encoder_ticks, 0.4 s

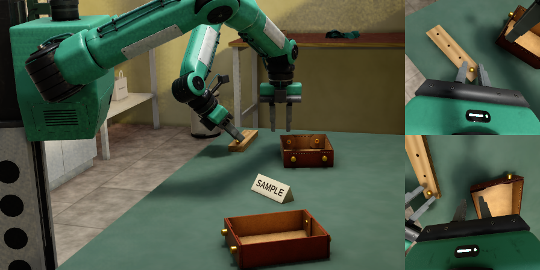R joints 115 7 -128 84 -58 63 158, 621 -6 74, -1 -1 -100, 99 -15 -1, 30. L joints 113 4 -126 123 -118 81 144, 503 39 41, 63 23 -74, 35 -94 0, 25. Torso joints 570. Base. Camera 419 -1655 503, -1 97 -26, 100 0 -4
3357,2129,594,3000,1394,2762,3849,30,3337,2097,612,3445,705,2972,3686,25,570,0,0,2048

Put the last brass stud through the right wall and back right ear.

3357,2128,594,3000,1394,2763,3849,30,3325,2095,603,3443,692,2971,3692,25,570,0,0,2048
